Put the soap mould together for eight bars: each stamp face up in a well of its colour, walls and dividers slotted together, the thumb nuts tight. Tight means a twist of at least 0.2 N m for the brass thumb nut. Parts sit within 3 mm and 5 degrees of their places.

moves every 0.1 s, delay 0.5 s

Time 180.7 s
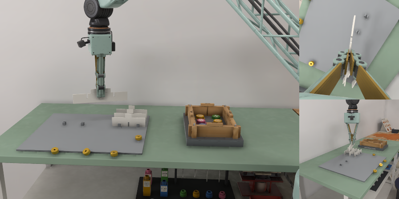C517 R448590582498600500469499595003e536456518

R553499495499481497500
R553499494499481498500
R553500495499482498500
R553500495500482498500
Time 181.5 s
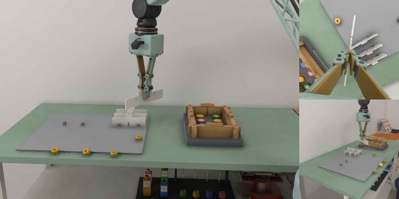C517 R494589577498600500423498564003e564435511

R553501495500482498500
R553502495500484498500
R551503495500488498500
R546506496500492497500
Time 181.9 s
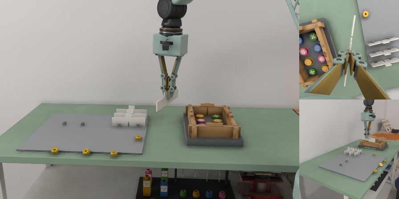C517 R518589575497600500408498540003e578428507

R537510496500495497500
R526512498
R514511499
R504509501
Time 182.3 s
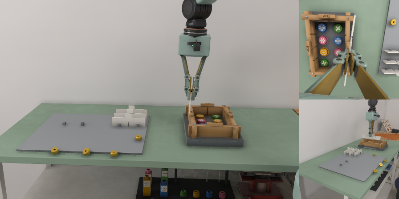C517 R541590573498600500401498514003e590423503

R500506501
R500502500
hold
hold
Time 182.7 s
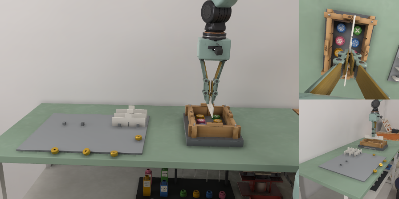C517 R558594571498600500400498505003e597421502

hold
R500501501
R500502501
R500503500
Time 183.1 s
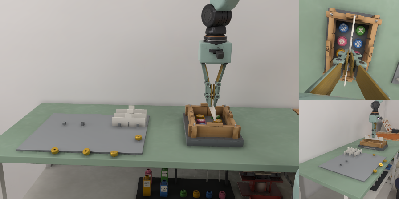C517 R559596571500600500400500505003e596422504

R500504500
R500505500
R500505500
R500505500
R500505500
